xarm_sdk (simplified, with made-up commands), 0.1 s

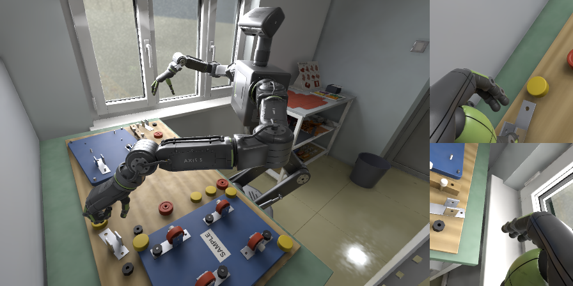R 480 -336 176, -1 0 -100, 99 16 -1, 96, tips 15 -12 123, 21 106 124, 4 106 125, -13 107 122, -28 104 102. L 553 508 107, 0 0 -100, -100 -6 0, 37, tips 15 -21 124, 24 -73 125, 6 -73 125, -10 -40 66, -22 -39 60. Base. Camera 364 882 565, -16 -84 -52, -99 14 8
right.set_servo_cartesian([480.0, -336.2, 175.8, -179.7, 0.0, 99.4])
right.set_gripper_position(850)
right.move_thumb(15.0, -12.1, 123.1)
right.move_index(21.1, 105.7, 124.2)
right.move_middle(4.0, 106.4, 125.3)
right.move_ring(-12.5, 106.7, 121.6)
right.move_little(-28.2, 104.4, 102.2)
left.set_servo_cartesian([552.6, 508.1, 107.0, 179.8, 0.0, -86.5])
left.set_gripper_position(332)
left.move_thumb(14.9, -20.5, 124.1)
left.move_index(23.5, -73.2, 125.2)
left.move_middle(6.1, -72.8, 124.9)
left.move_ring(-9.9, -39.9, 66.2)
left.move_little(-21.6, -39.1, 60.0)
base.move(0.0, 0.0, 0.0)

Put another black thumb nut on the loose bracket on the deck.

right.set_servo_cartesian([479.9, -336.3, 175.8, -179.7, 0.0, 99.4])
right.move_thumb(14.9, -12.0, 123.1)
right.move_index(21.1, 105.6, 124.2)
right.move_ring(-12.6, 106.7, 121.6)
right.move_little(-28.2, 104.3, 102.2)
left.set_servo_cartesian([531.7, 552.8, 100.7, 180.1, 0.3, -90.5])
left.set_gripper_position(333)
left.move_thumb(15.1, -20.7, 124.2)
left.move_index(23.5, -72.5, 125.2)
left.move_middle(6.0, -72.9, 124.8)
left.move_ring(-9.9, -39.9, 66.3)
left.move_little(-21.4, -39.1, 60.0)
base.move(0.0, 0.1, 0.0)
